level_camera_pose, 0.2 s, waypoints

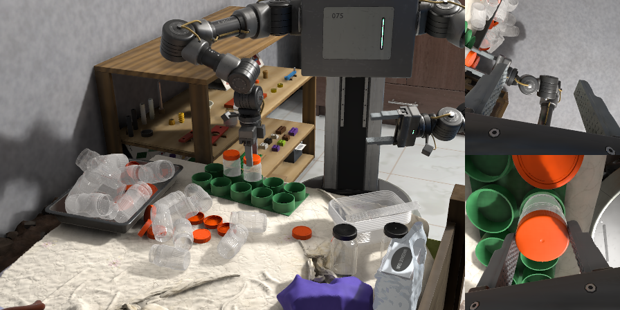R 23 817 1652, 2 100 0, 27 -1 96, 54. L 358 655 1472, -100 0 -5, 1 -96 -27, 76. Base. Camera 923, -2 44 90, 100 5 0
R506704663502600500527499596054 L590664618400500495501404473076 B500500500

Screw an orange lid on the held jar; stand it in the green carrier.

R506705663502600500527499596069
